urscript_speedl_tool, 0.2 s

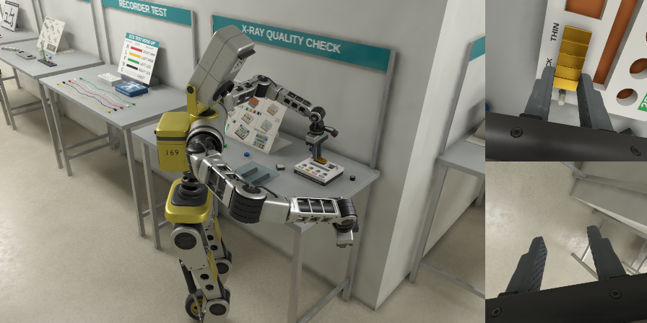R 323 858 1028, 18 85 49, 1 -50 86, 45. L 353 918 1688, 9 100 3, -70 9 -71, 26. Base. Camera 984, 0 49 87, 100 0 0

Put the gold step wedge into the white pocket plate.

speedl(in_tool([0.000, 0.000, 0.000, 0.00, 0.00, 0.00]), a=5) # right
rq_move(151) # right
speedl(in_tool([0.001, 0.004, 0.022, 0.00, 0.00, 0.00]), a=5) # left
rq_move(254) # left
set_base([0.000, 0.000, 0.00])
